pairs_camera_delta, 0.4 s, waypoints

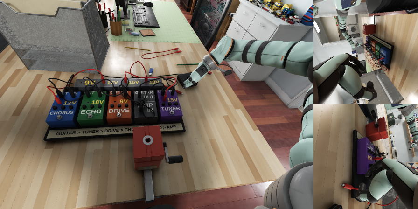R 129 -85 620, -40 33 86, -68 52 -52, 11, tips 14 23 90, 14 56 92, 5 36 62. L -560 8 159, -15 -18 97, -99 3 -14, 20, tips 13 -17 91, 14 -62 92, 5 -37 62. Base. Head -24 38. Camera 482, 10 -63 -77

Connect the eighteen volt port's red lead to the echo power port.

R: position x=-14 y=+10 z=+27 rotation rx=+4.7 ry=-13.4 rz=-20.0 grip=+1 thumb thumb_x=+0 thumb_y=-1 thumb_z=+0 index index_x=+0 index_y=+0 index_z=-1 middle middle_x=+0 middle_y=+0 middle_z=+0 | L: position x=+0 y=+0 z=+0 grip=-1 thumb thumb_x=+0 thumb_y=+0 thumb_z=+0 middle middle_x=+0 middle_y=+0 middle_z=+0 | base forward=+0 left=+0 turn_left=+0.0
